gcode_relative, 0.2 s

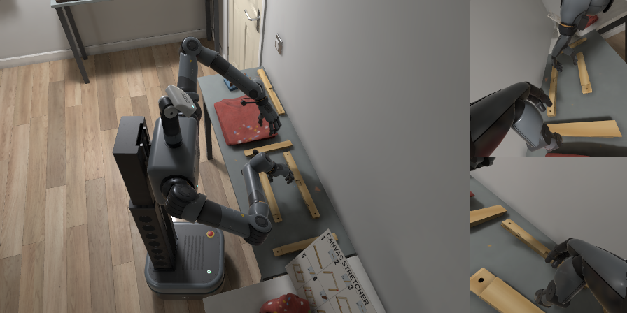R 495 104 86, 2 1 -100, 96 27 2, 56, tips 17 10 124, 27 83 125, 6 83 125, -16 83 121. L 443 352 165, 0 0 -100, -70 72 0, 56, tips 17 -11 124, 27 -82 125, 6 -83 125, -16 -83 121. Base. Camera 261 -904 1575, 1 61 -79, 100 0 2

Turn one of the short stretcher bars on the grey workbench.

T1 G91 G1 X-31.9 Y-14.7 Z-7.0 A0.1 B0.3 C-1.2 S55.8
T2 G91 G1 X0.0 Y0.0 Z0.0 A0.0 B0.0 C0.0 S55.7
